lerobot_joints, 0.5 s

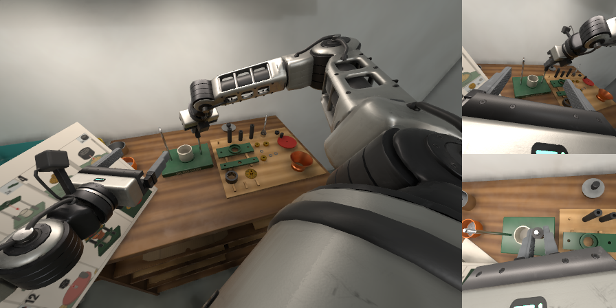R joints 102 59 -114 108 -123 62 75, 537 -304 157, 55 -15 -82, -25 -97 0, 18. L joints 85 29 -106 124 -13 -47 -82, 431 -88 241, 63 -76 -17, -77 -64 0, 106. Torso joints 400. Base. Head -44 44. Camera 99 -57 497, 52 -50 -69, -70 -72 0
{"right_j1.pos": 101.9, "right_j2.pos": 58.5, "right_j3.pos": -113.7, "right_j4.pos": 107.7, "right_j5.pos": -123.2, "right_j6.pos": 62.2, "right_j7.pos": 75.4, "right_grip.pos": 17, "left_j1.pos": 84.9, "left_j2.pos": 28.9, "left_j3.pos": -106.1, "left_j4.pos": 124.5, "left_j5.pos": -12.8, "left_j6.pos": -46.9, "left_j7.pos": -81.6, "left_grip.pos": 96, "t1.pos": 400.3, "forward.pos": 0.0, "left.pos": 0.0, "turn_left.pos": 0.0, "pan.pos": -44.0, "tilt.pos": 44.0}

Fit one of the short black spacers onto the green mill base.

{"right_j1.pos": 91.2, "right_j2.pos": 55.8, "right_j3.pos": -115.3, "right_j4.pos": 103.4, "right_j5.pos": -133.7, "right_j6.pos": 55.4, "right_j7.pos": 82.6, "right_grip.pos": 0, "left_j1.pos": 84.8, "left_j2.pos": 28.9, "left_j3.pos": -106.1, "left_j4.pos": 124.4, "left_j5.pos": -13.0, "left_j6.pos": -46.8, "left_j7.pos": -81.5, "left_grip.pos": 96, "t1.pos": 401.0, "forward.pos": 0.0, "left.pos": 0.0, "turn_left.pos": 0.0, "pan.pos": -44.0, "tilt.pos": 44.0}
